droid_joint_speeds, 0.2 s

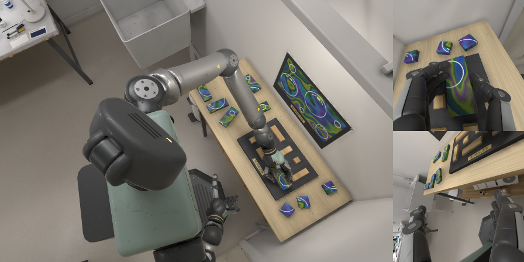R joints -47 16 -10 122 -37 -17 132, 240 -18 104, 44 72 -53, 33 -68 -66, 126, tips 0 -75 145, 23 74 147, 0 74 147, -23 74 147. L joints 67 27 -123 85 1 3 134, 507 -41 70, 18 -74 -64, -96 0 -27, 38, tips 0 30 145, 23 -26 146, 0 -26 146, -23 -30 147. Torso joints 944. Base. Camera 184 -127 1221, 1 34 -94, 96 -27 -9

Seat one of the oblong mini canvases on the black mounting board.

[0.00, 0.00, 0.00, 0.00, 0.00, 0.00, 0.00, 0.00, 0.000, 0.000, 0.000, 0.000, 0.000, 0.000, 0.000, 0.000, 0.000, 0.000, 0.000, 0.000, -0.11, -0.06, -0.01, -0.10, 0.08, -0.01, -0.13, 0.72, 0.000, 0.000, 0.000, 0.000, 0.000, 0.000, 0.000, 0.000, 0.000, 0.000, -0.005, 0.005, 0.000, 0.000, 0.000, 0.00]
